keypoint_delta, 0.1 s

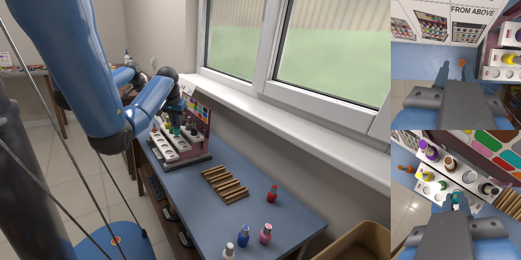R -68 373 775, 11 94 32, 94 0 -34, 17. L -216 402 986, 32 94 13, 37 0 -93, 34. Base. Camera 535, 2 46 89, 100 -3 0

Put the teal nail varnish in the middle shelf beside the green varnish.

R500503500517499494484499506 L500500500 B500500500
